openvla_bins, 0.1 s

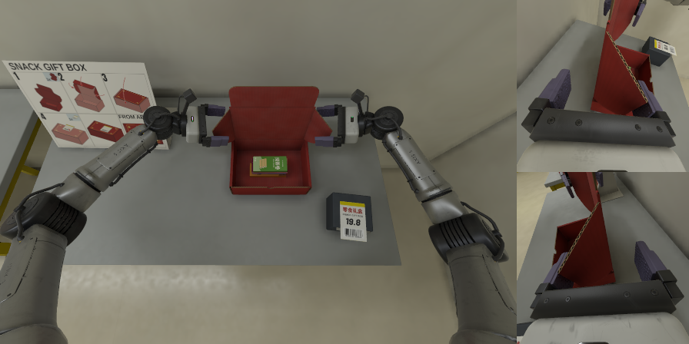R 185 -137 664, -95 -2 32, 15 -92 37, 94. L -108 -138 663, 95 -3 32, 15 92 -36, 94. Head 0 69. Camera 752, 0 -36 -93

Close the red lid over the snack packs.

126 125 129 128 123 124 254 129 126 128 128 134 133 255 128 128
